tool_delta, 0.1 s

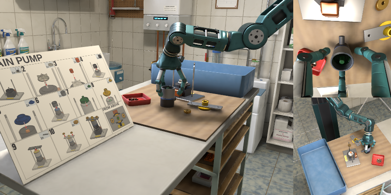R 91 299 1096, 0 100 0, 35 0 -94, 74, tips 0 -45 153, 39 23 152, -39 23 152. Base. Camera 371, 1 29 96, 100 -2 0

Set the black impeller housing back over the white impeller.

R500500524500500501500t500500500i500500500m500500500 B500500500
